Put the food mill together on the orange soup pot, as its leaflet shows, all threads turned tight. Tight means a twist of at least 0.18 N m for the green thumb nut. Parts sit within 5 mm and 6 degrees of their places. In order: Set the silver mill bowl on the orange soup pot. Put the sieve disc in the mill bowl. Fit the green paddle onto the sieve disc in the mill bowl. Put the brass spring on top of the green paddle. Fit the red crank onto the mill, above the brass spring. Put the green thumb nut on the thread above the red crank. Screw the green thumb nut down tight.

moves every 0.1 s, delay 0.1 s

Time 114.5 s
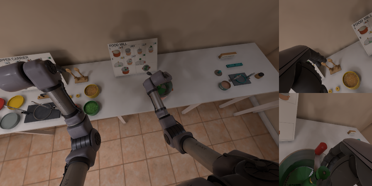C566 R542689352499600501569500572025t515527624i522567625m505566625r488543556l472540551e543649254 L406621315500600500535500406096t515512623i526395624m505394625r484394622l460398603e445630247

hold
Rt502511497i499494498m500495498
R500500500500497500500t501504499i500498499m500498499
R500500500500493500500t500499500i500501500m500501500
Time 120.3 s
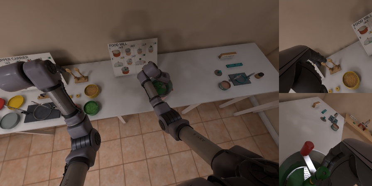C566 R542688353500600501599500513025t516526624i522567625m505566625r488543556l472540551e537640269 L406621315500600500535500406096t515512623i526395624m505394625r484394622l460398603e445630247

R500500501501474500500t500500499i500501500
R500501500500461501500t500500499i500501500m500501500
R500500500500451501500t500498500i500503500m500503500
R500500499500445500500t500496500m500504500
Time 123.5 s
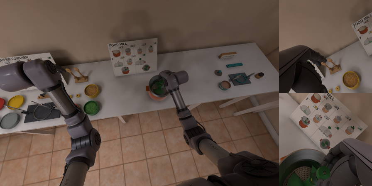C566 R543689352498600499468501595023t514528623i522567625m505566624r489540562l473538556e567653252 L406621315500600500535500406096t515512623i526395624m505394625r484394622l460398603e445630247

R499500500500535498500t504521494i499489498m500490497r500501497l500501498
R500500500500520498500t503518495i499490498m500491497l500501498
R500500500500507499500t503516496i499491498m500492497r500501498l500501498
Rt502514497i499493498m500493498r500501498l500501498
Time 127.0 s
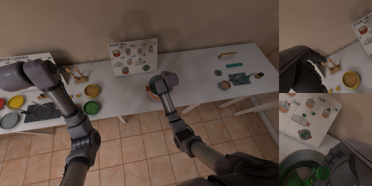C566 R542688353499600500510500600024t515527624i522566625m505566624r489540562l473537556e556653250 L406621315500600500535500406096t515512623i526395624m505394625r484394622l460398603e445630247

R500501500500503500500t502525492i499486496m500488496l500500498
R500503500500505500500t503528490i499485495m500487495r500501497l500501498
R500504499500506500500t502526491i499486496m500489496l500501498
R500504500500507500500t503529490i499486496m500488496r500501498
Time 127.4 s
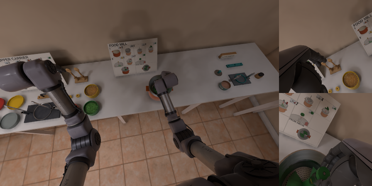C566 R542688353499600500514500599024t514527624i522565625m505565624r489540559l473538553e555653249 L406621315500600500535500406096t515512623i526395624m505394625r484394622l460398603e445630247

R501506499500508500500t504530489m500487495r500501499l500501499
R501507499499511500500r500501499l500501499
R501508498499514500500t506530489r500501499
R502508498499521500500
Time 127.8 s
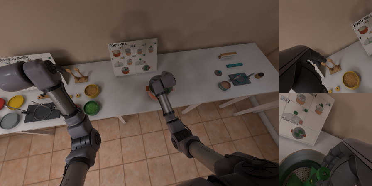C566 R542689353498600501526500597023t512527624i522564625m505565624r488542557l473539552e553653250 L406621315500600500535500406096t515512623i526395624m505394625r484394622l460398603e445630247

R502508498499530499500
R503508498499537499500t510531489r500501500l500501499
R503508497499541499500
R503507497499535500500
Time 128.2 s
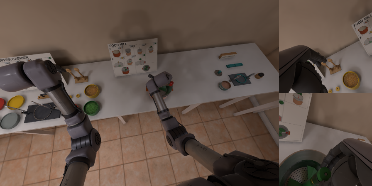C566 R542689353498600501561500579023t509526624i522563624m505565624r488543556l472539551e546651253 L406621315500600500535500406096t515512623i526395624m505394625r484394622l460398603e445630247

R502507497499526500500t513531488
R501507497499518500500
R501507497499516499500
R502507497499515500500
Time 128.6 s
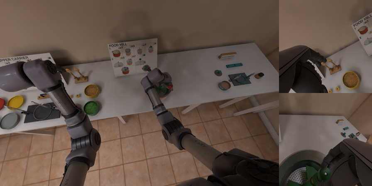C566 R543689353499600502586500550023t511526624i522563625m505565624r488543556l472540551e541647259 L406621315500600500535500406096t515512623i526395624m505394625r484394622l460398603e445630247

R502507497498515500500t512532488
R502506497499514500500
R500500499500499500500
hold
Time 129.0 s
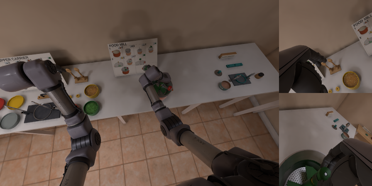C566 R543689353499600502595500532023t514526624i522564625m505564624r488543556l472540551e539644264 L406621316500600500535500406096t515512623i526395624m505394625r484394622l460398603e445630247

Rm500490496
Rt503531488i499485495
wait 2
R500501501
R500500501
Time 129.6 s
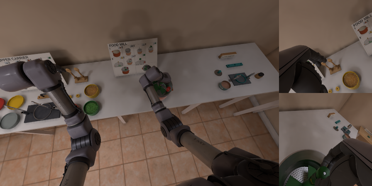C566 R543689353499600502593500538023t518526624i522565625m505564624r488543556l472540551e539645263 L406621315500600500535500406096t515512623i526395624m505394625r484394622l460398603e445630247

R500499500
R500499499t502531488
R499500499t501526491i499488496m500492497
Rt501522493i499490497m500494498
Rt501522493
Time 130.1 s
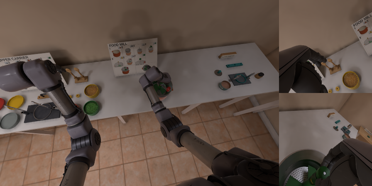C566 R543689352499600502593500538023t517527624i522566625m505564624r488543556l472540551e539645262 L406621315500600500535500406096t515512623i526395624m505394625r484394622l460398603e445630247

hold
Ri499489497
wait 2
R500500499t500521494
R500500498
R499500498
hold
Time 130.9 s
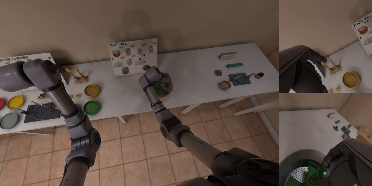C566 R542689352499600502593500538024t516527624i522566625m505565624r488543556l472540551e539645262 L406621315500600500535500406096t515512623i526395624m505394625r484394622l460398603e445630247

hold
R500499500t501519494i499490497
Rt500509498i500496499m500497499
R500498500t501500500i500501500m500501500
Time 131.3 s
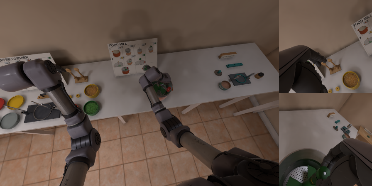C566 R542689352499600502593500538024t515527624i522566625m505565625r488543556l472540551e539645262 L406621315500600500535500406096t515512623i526395624m505394625r484394622l460398603e445630247

R501495500t500499500
R501489500
R501483499500499500500t500499500i500501500m500501500
R500480498502495499500t500499500i500502500m500502500
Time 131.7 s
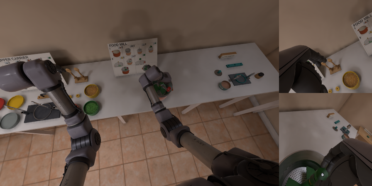C566 R543686352499600502593500538027t515525624i522567625m505567625r488543556l472540551e539645262 L406621315500600500535500406096t515512623i526395624m505394625r484394622l460398603e445630247

R500481496503490498500t500495500i501506500m500506500r500498504l500499503
R500483495504485498500t500492500i501508500m500509500r500497506l500499504
R500485495505483497500t500492500i501508500m500508500r500497507l500499505
R500486494506482497500r500499505l500499505
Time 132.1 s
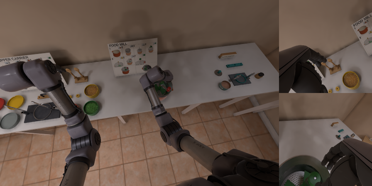C566 R543678350501600507585495552040t516519625i523574625m505574625r489541561l473539554e539647257 L406621315500600500535500406096t515512623i526395624m505394625r484394622l460398603e445630247

R501486493506481497500r500500504l500499504
R502486492506481497500l500499503
R501486492505482497500
R501487491505482497500
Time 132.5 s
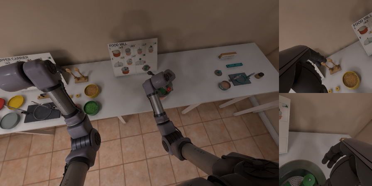C566 R543672348502599516567486573047t515515625i523578625m505577625r489540565l473538559e541651247 L406621315500600500535500406096t515512623i526395624m505394625r484394622l460398603e445630247

R502487491506482497500t500501500
R502487489506481497500
R502487489506481497500
R502488489506482497500
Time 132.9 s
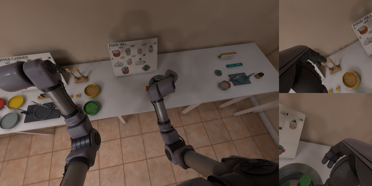C566 R544666344502597524544477587046t515516625i523578625m505577625r489540566l473538559e544654237 L406621315500600500535500406096t515512623i526395624m505394625r484394622l460398603e445630247

R503489488505482497500
R502489487505482498500
R503488486505482498500
R503489485505484498500
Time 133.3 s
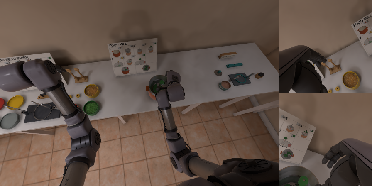C566 R544661339498595532519469593046t515516625i523578625m505577625r489540566l473538559e551656229 L406621315500600500535500406096t515512623i526395624m505394625r484394622l460398603e445630247

R502490486504486498500
R502490487503490499500
R502491488502494499500
R502495492
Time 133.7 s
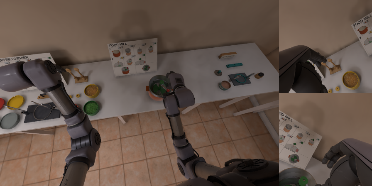C566 R545656333494593537501463593046t515516625i523578625m505577625r489540566l473538559e559657222 L406621315500600500535500406096t515512623i526395624m505394625r484394622l460398603e445630247

hold
hold
hold
hold
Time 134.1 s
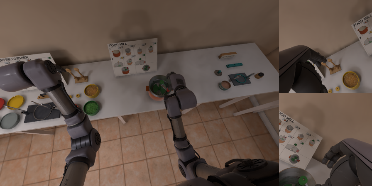C566 R546655332494593537500463593046t515516625i523578625m505577625r489540566l473538559e560657221 L406621315500600500535500406096t515512623i526395624m505394625r484394622l460398603e445630247

hold
hold
hold
hold
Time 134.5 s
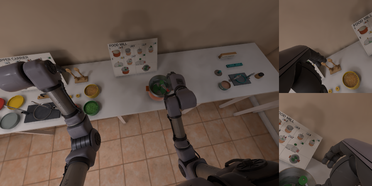C566 R546655332494593537500463593046t515516625i523578625m505577625r489540566l473538559e560657221 L406621315500600500535500406096t515512623i526395624m505394625r484394622l460398603e445630247

hold
hold
hold
hold
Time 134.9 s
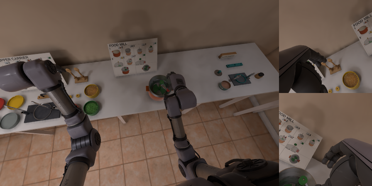C566 R546655332494593537500463593046t515516625i523578625m505577625r489540566l473538559e560657221 L406621315500600500535500406096t515512623i526395624m505394625r484394622l460398603e445630247

done
